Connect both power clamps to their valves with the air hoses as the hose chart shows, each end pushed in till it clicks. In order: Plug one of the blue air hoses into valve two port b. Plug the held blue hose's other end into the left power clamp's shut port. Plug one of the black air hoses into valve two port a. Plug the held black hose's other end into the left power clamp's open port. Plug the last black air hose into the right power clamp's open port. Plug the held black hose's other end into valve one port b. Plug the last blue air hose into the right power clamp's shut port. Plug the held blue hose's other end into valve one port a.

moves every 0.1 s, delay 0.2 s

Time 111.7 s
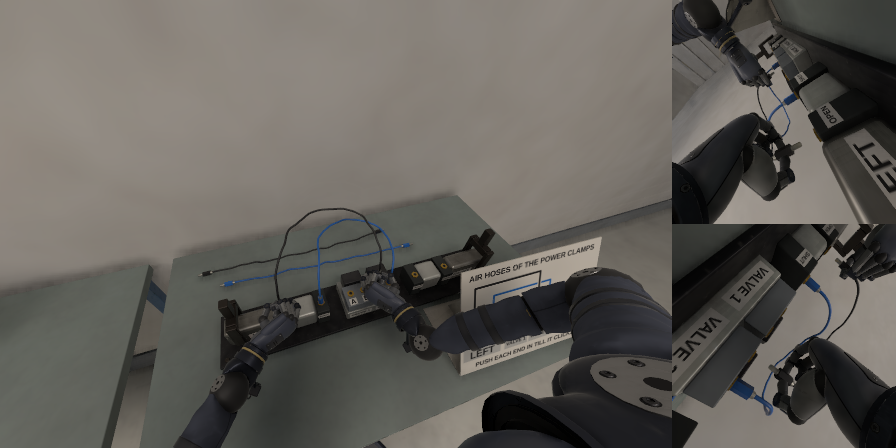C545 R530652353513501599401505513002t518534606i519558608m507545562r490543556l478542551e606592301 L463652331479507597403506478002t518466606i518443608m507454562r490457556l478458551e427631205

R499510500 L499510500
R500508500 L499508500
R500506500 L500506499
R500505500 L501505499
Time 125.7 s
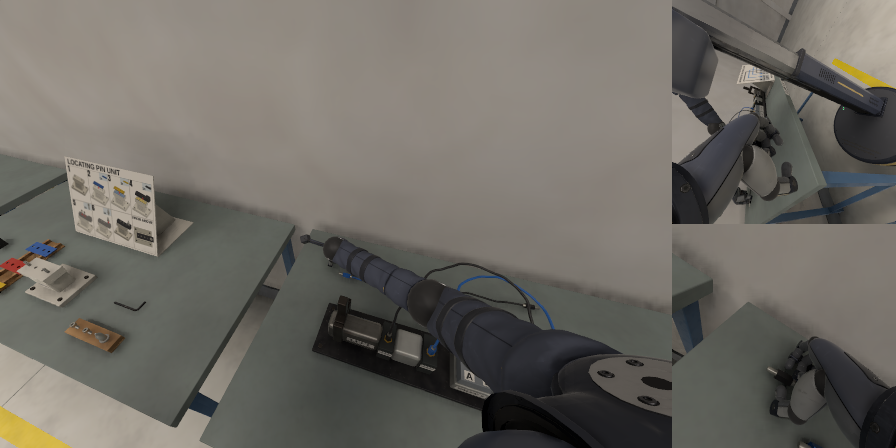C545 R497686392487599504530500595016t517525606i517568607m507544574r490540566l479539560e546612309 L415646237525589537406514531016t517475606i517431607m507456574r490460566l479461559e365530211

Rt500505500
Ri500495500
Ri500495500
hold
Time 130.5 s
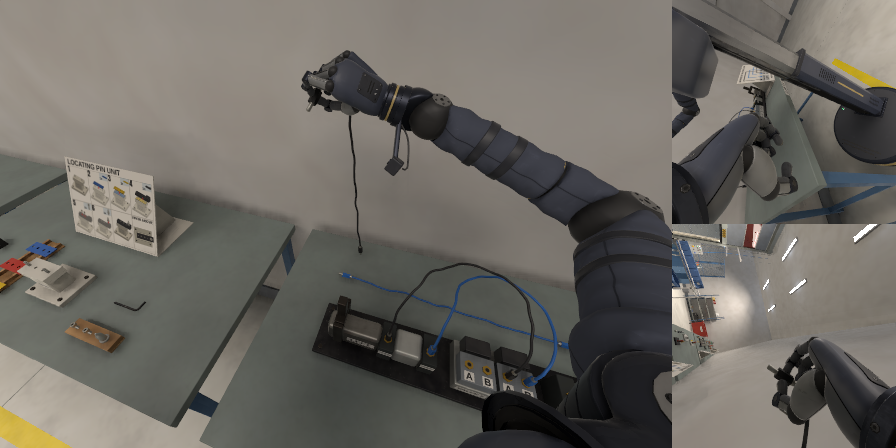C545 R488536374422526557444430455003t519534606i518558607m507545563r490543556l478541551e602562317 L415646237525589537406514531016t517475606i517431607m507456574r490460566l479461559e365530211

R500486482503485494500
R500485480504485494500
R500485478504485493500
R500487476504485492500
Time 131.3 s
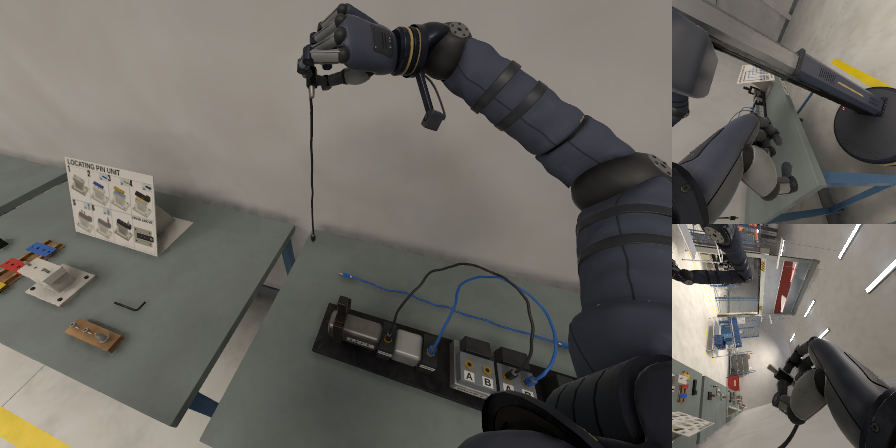C545 R487524354410539521460447426003t519534606i518558607m507545563r490543556l478541551e597549322 L415646237525589537406514531016t517475606i517431607m507456574r490460566l479461559e365530211

R498492469506487493500
R498494468506487493500
R498495468506487493500
R497497469506487494500
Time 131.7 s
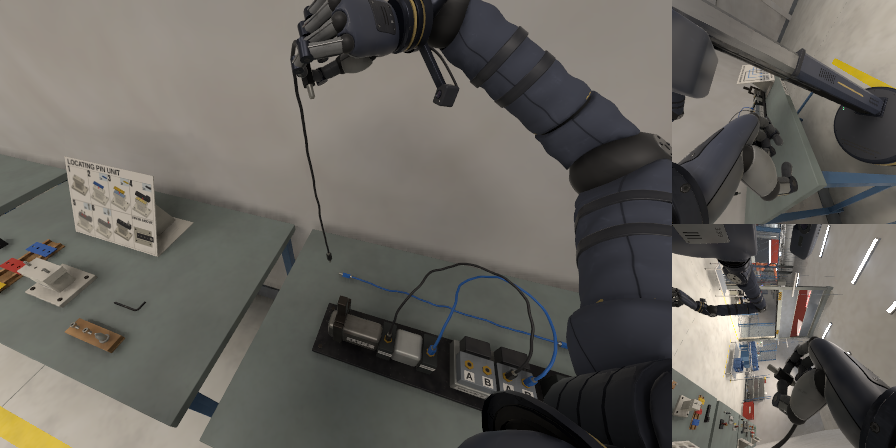C545 R487521338413549505472459413003t519534606i518558607m507545563r490543556l478541551e593543323 L415646237525589537406514531016t517475606i517431607m507456574r490460566l479461559e365530211

R496499469506488494500
R496500468506489494500
R497501469506489495500
R497501469506489496500
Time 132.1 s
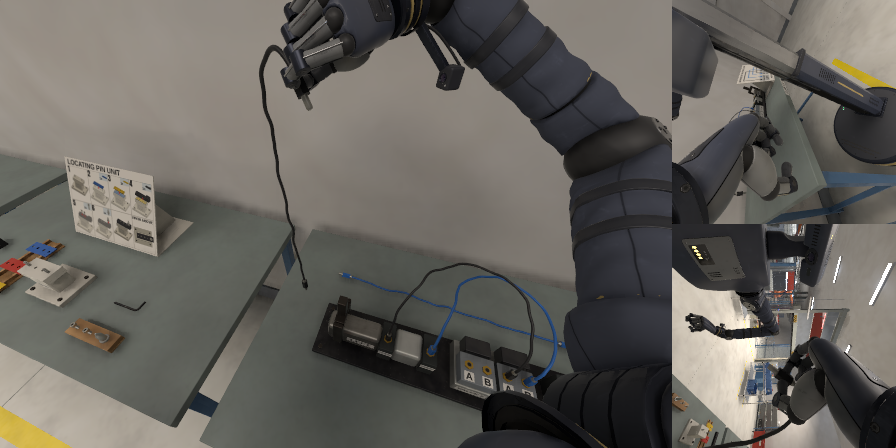C545 R486521325417556496483468407003t519534606i518558607m507545563r490543556l478541551e589539325 L415646237525589537406514531016t517475606i517431607m507456574r490460566l479461559e365530211

R497502470505489496500
R497503470505490496500
R497503471505490496500
R498504472505491496500
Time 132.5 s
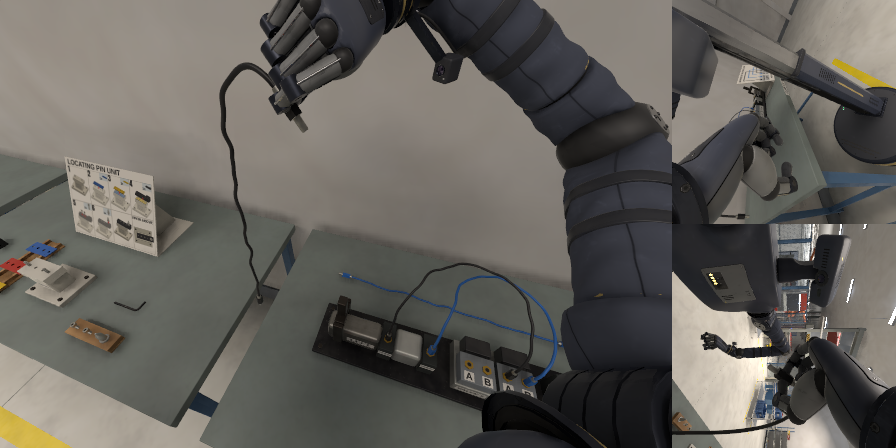C545 R484522310423562487498478402003t519534606i518558607m507545563r490543556l478541551e585535326 L415646237525589537406514531016t517475606i517431607m507456574r490460566l479461559e365530211

R498505474505491497500
R499508476504492498500
R499510478504492498500
R500511481503493498500
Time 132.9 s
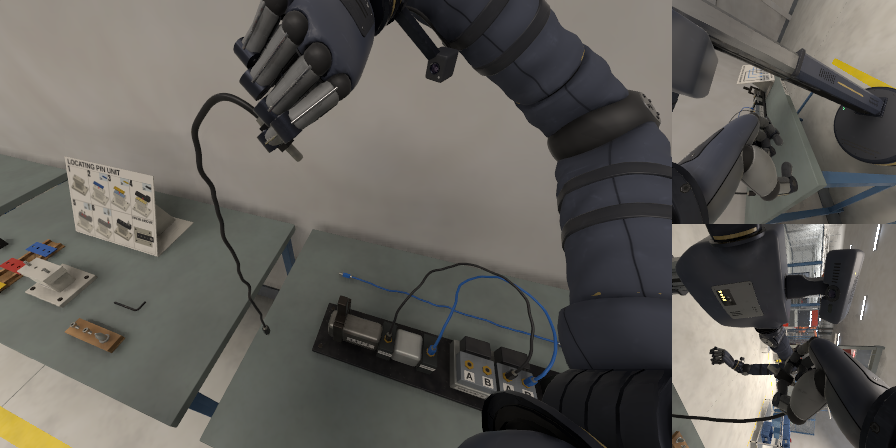C545 R484525300427566483509484402003t519534606i518558607m507545563r490543556l478541551e581533327 L415646237525589537406514531016t517475606i517431607m507456574r490460566l479461559e365530211

R500512482503494498500
R500514482503494499500
R500515483503494499500
R500515484502494499500
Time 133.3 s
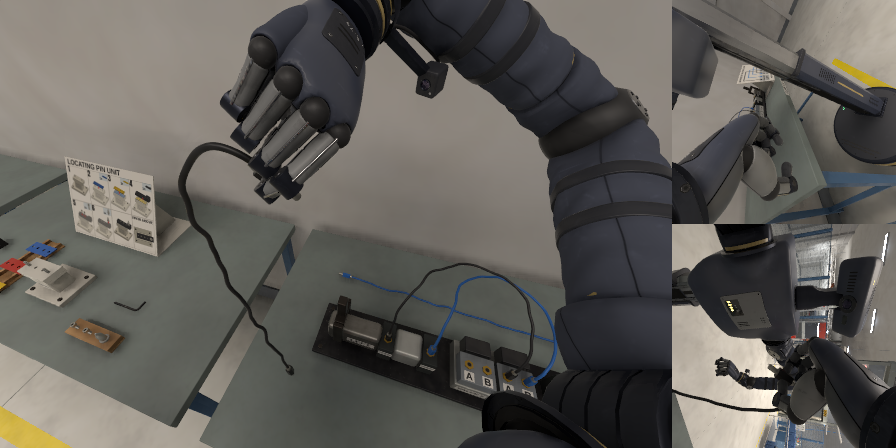C545 R484531291431569479518489402003t519534606i518558607m507545563r490543556l478541551e579533328 L415646237525589537406514531016t517475606i517431607m507456574r490460566l479461559e365530211

R500514484502494499500
R500513485502495499500
R500512488501497499500
R500507493
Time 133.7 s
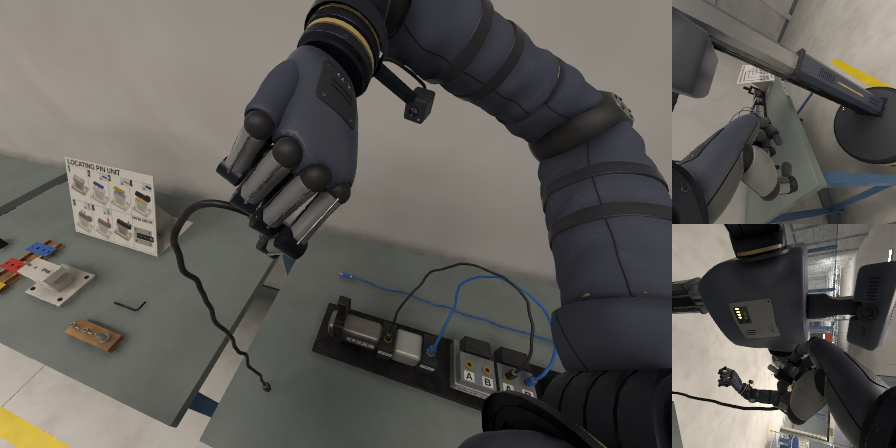C545 R484538284434571476527492404003t519534606i518558607m507545563r490543556l478541551e576534329 L415646237525589537406514531016t517475606i517431607m507456574r490460566l479461559e365530211

R500502498500499500500
hold
Rt500516490i503486493
hold
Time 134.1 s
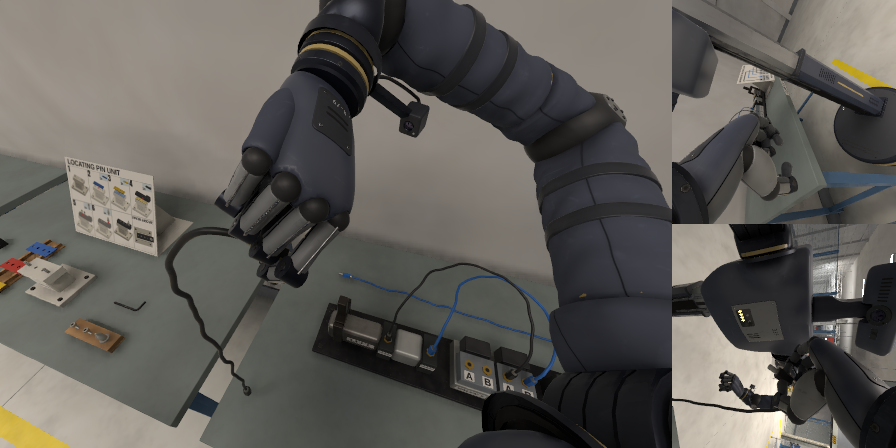C545 R484539283435572475528492404003t519534606i518558607m507545563r490543556l478541551e576535329 L415646237525589537406514531016t517475606i517431607m507456574r490460566l479461559e365530211

hold
B500500498
B499500492
B498500484
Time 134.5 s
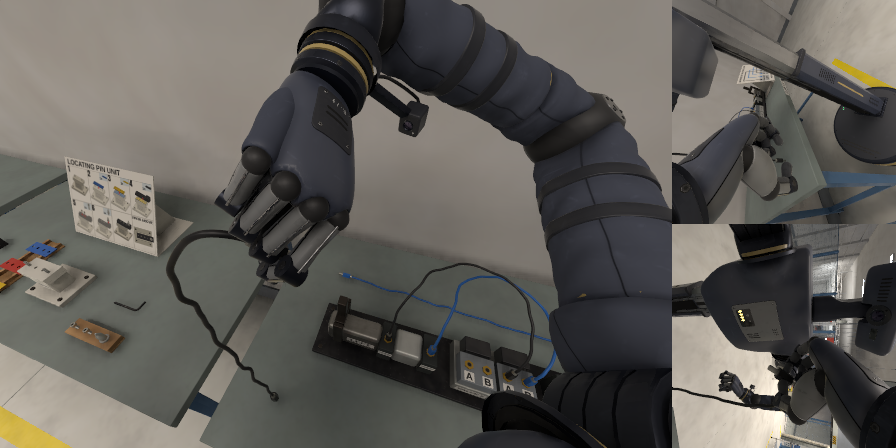C545 R484539283435572475528492404002t517534606i518558608m507545563r490543556l478541551e575535330 L415646237525589537406514531016t517475606i517431607m507456574r490460566l479461559e365530210

B496500475
R502500499 B495500466
B494500458
R502499500 B493500451
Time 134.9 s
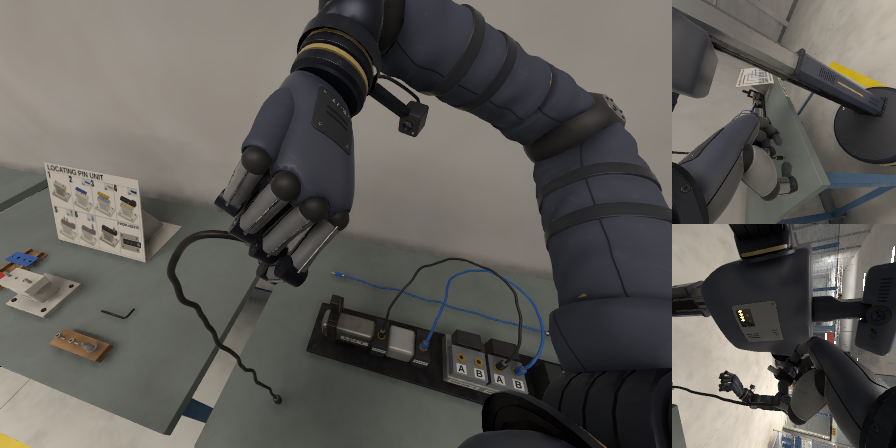C545 R484539282435572475528492404002t517534606i518558608m507545563r490543556l478541551e574535331 L415646237525589537406514531016t517475606i517431607m507456574r490460566l479461559e366530209

L501500501 B492500444
B491501438
B491501433
B490501429
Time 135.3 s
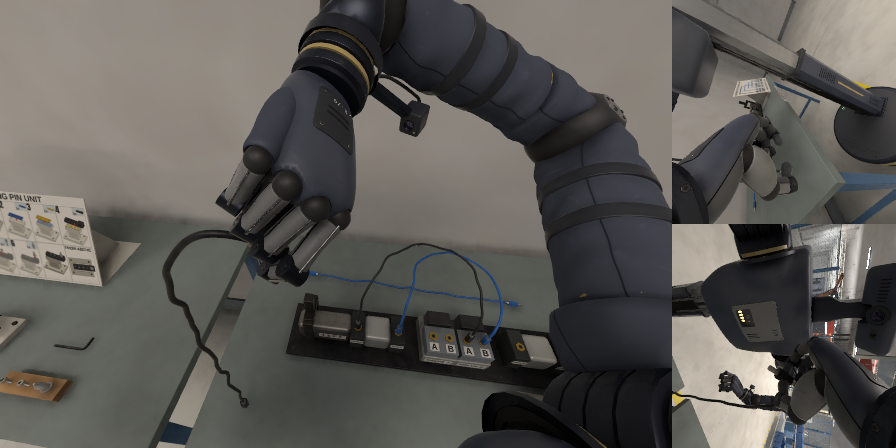C545 R484539282435572475528492404002t517534606i518558608m507545563r490543556l478541551e576535329 L415646237525589537406514531016t517475606i517431607m507456574r490460566l479461559e365531211

B489501425
R501500499 B489501421
B489501419
R501500500500501500500 B488501418
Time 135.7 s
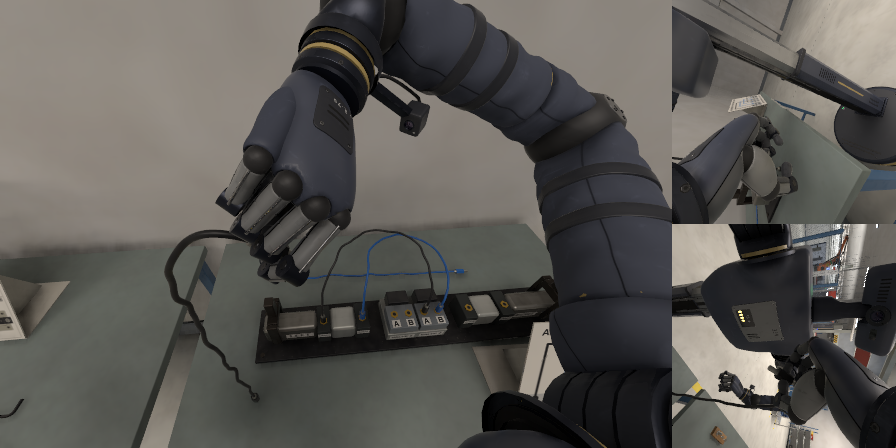C545 R484539282435572475528492404002t517534606i518558608m507545563r490543556l478541551e576535329 L415646237525589537406514531016t517475606i517431607m507456574r490460566l479461559e365531211

B488501418
B488501419
B489501421
B489501423
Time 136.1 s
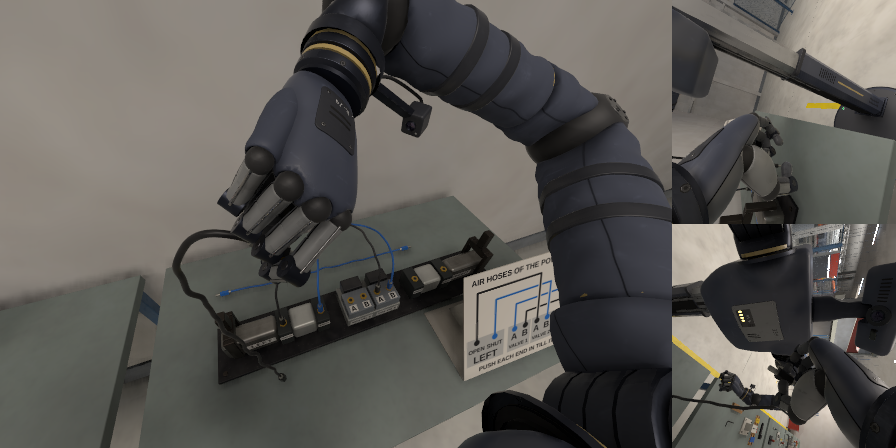C545 R484539283435572475527492404002t517534606i518558608m507545563r490543556l478541551e576535329 L415646237525589537406514531016t517475606i517431607m507456574r490460566l479461559e365531211

B490501426
B490501431
B491501436
R499500499 B492501442
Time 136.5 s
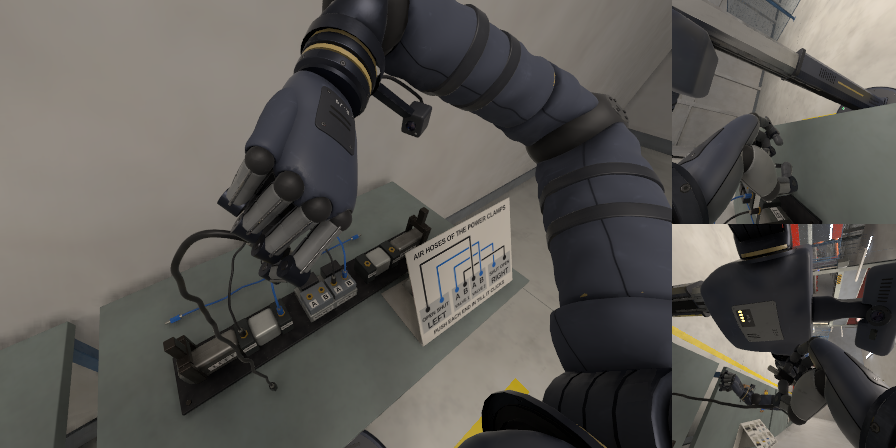C545 R484539283435572475527492404002t517534606i518558608m507545563r490543556l478541551e573535331 L415646237525589537406514531016t517475606i517431607m507456574r490460566l479461559e365531208

B493501449
B493500456
B494500463
B496500470
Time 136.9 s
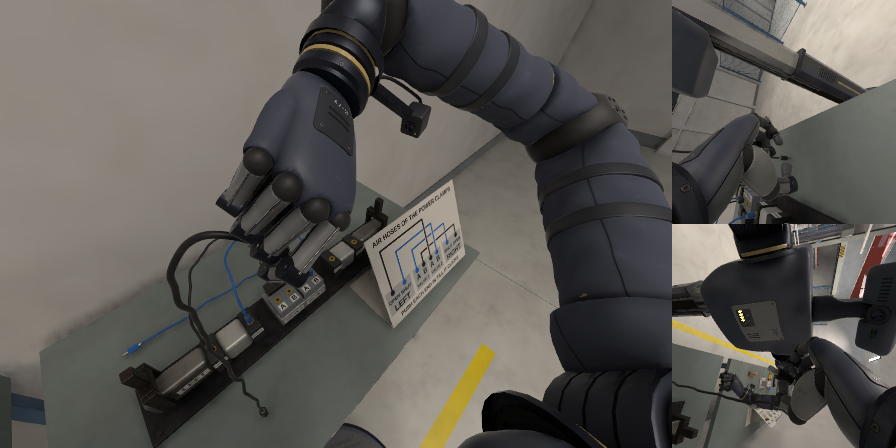C545 R484539282435572475527492404002t517534606i518558608m507545563r490543556l478541551e576535329 L415646237525589537406514531016t517475606i517431607m507456574r490460566l479461559e365531211

B498500479
R499499500500499500500 L499500500 B499500488
L499500500
R499500500 L499500499
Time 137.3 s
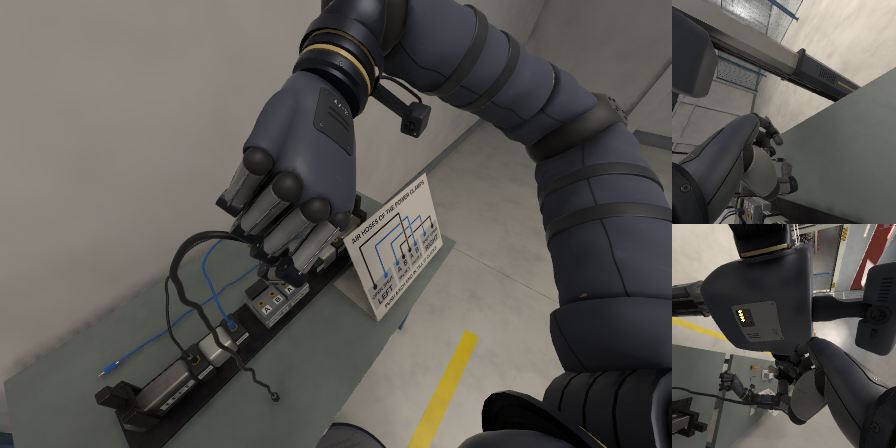C545 R484539282435572475528492404002t517534606i518558608m507545563r490543556l478541551e575535329 L415646237525589537406514531016t517475606i517431607m507456574r490460566l479461559e365530210

hold
hold
hold
hold
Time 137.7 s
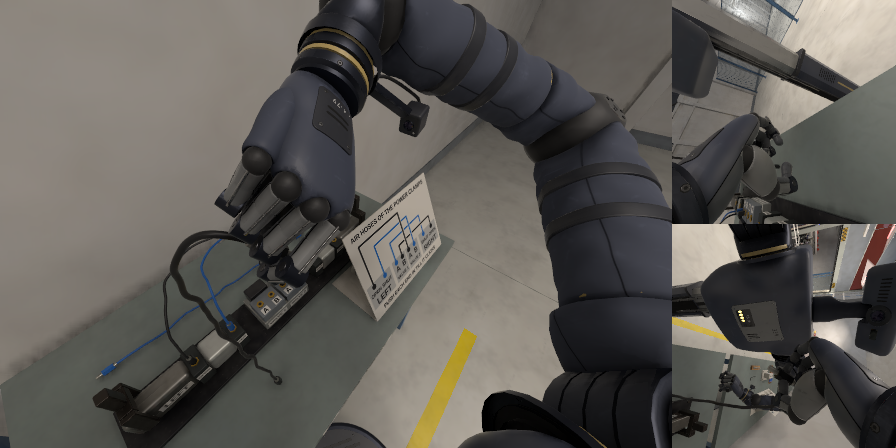C545 R484539282435572475528492404002t517534606i518558608m507545563r490543556l478541551e576535329 L415646237525589537406514531016t517475606i517431607m507456574r490460566l479461559e365530211

hold
hold
L500500500
hold
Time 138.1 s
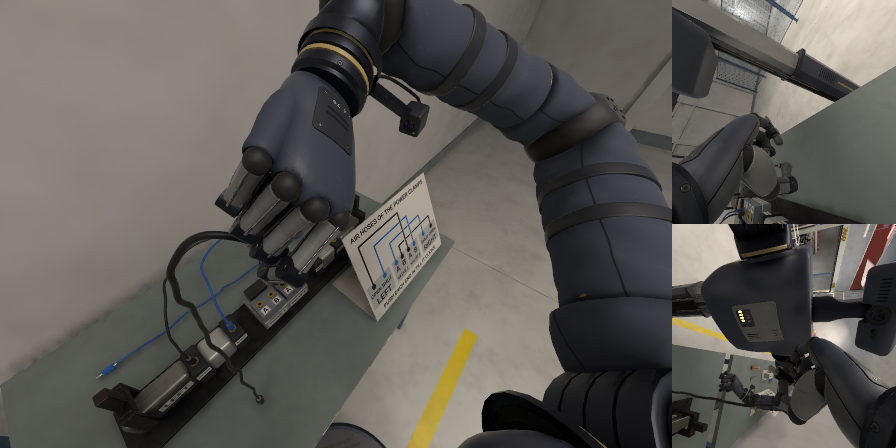C545 R484539282435572475528492404002t517534606i518558608m507545563r490543556l478541551e576535329 L415646237525589537406514531016t517475606i517431607m507456574r490460566l479461559e365530211

hold
hold
hold
hold
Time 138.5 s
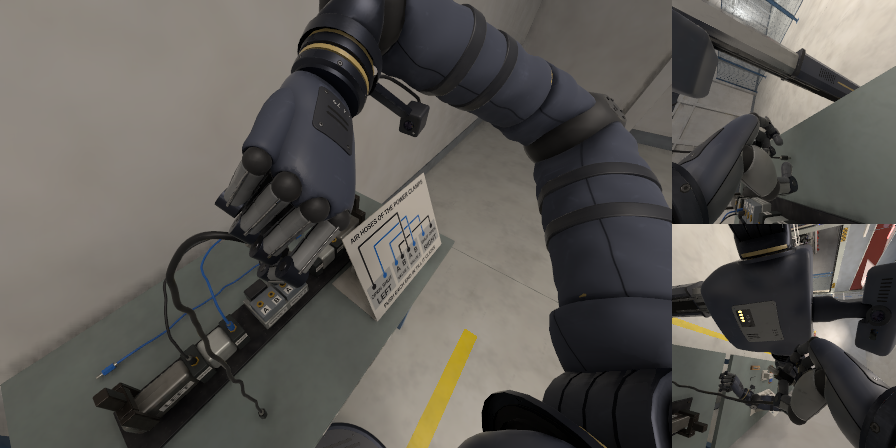C545 R484539282435572475528492404002t517534606i518558608m507545563r490543556l478541551e576535329 L415646237525589537406514531016t517475606i517431607m507456574r490460566l479461559e365530211

hold
hold
hold
hold
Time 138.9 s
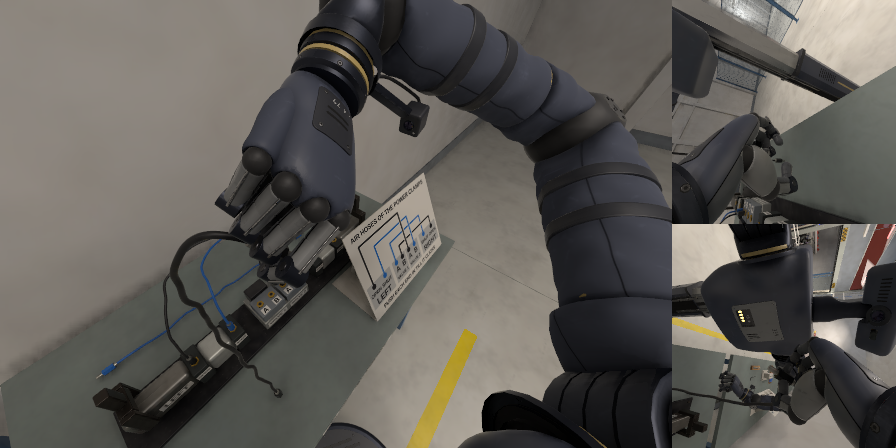C545 R484539282435572475528492404002t517534606i518558608m507545563r490543556l478541551e576535329 L415646237525589537406514531016t517475606i517431607m507456574r490460566l479461559e365530211

hold
Ri503485491
hold
hold
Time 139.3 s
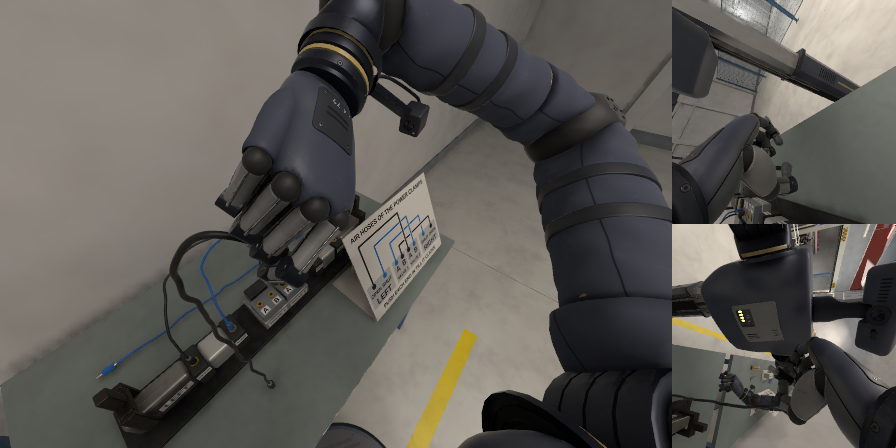C545 R484539282435572475528492404002t517534606i519558608m507545563r490543556l478541551e576535329 L415646237525589537406514531016t517475606i517431607m507456574r490460566l479461559e365530211

hold
hold
hold
hold
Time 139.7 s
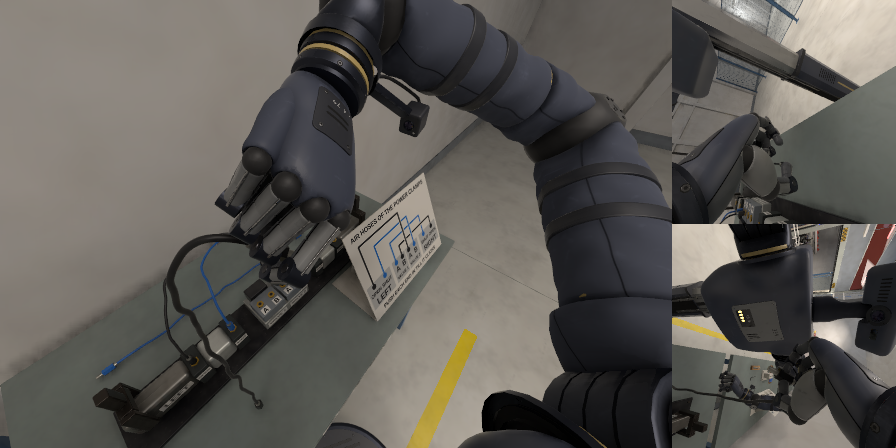C545 R484539282435572475528492404002t517534606i519558608m507545563r490543556l478541551e576535329 L415646237525589537406514531016t517475606i517431607m507456574r490460566l479461559e365530211

hold
hold
hold
hold
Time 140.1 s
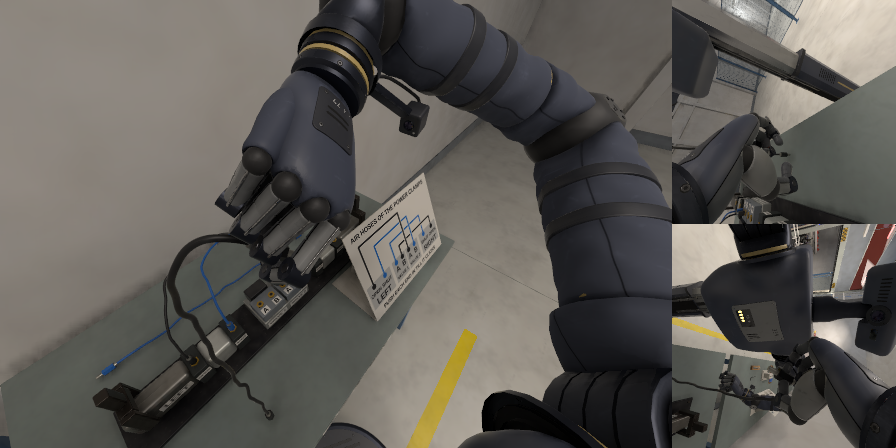C545 R484539282435572475528492404002t517534606i519558608m507545563r490543556l478541551e576535329 L415646237525589537406514531016t517475606i517431607m507456574r490460566l479461559e365530211

hold
hold
hold
hold
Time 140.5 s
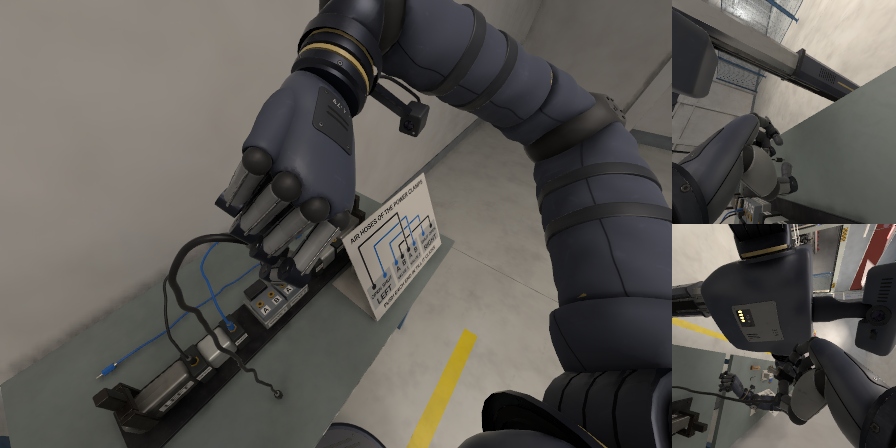C545 R484539282435572475528492404002t517534606i519558608m507545563r490543556l478541551e576535329 L415646237525589537406514531016t517475606i517431607m507456574r490460566l479461559e365530211

hold
hold
hold
Rt502515491
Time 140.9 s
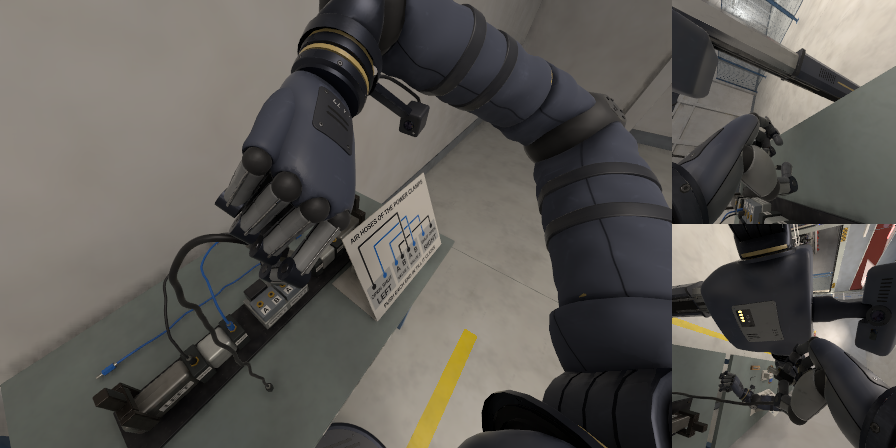C545 R484539282435572475528492404002t517534606i519558608m507545563r490543556l478541551e576535329 L415646237525589537406514531016t517475606i517431607m507456574r490460566l479461559e365530211

hold
R500503505501502501500
R500508515504505502500
R500512525506507503500 L500500500
